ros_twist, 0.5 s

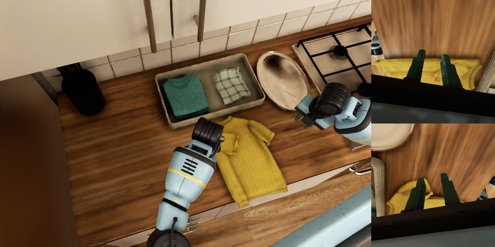R 612 -267 1039, 13 -3 -99, -90 -43 -10, 29. L 619 102 1020, -1 0 -100, 97 -25 -1, 29. Base. Camera 358 271 1944, 39 -15 -91, -36 -93 1

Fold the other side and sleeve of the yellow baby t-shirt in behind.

right_twist: {linear: {x: 0.000, y: 0.000, z: 0.000}, angular: {x: 0.00, y: 0.00, z: 0.00}}
right_gripper: {position: 0.029}
left_twist: {linear: {x: 0.000, y: 0.000, z: 0.000}, angular: {x: 0.00, y: 0.00, z: 0.00}}
left_gripper: {position: 0.029}
cmd_vel: {linear: {x: -0.006, y: -0.024}, angular: {z: 0.283}}
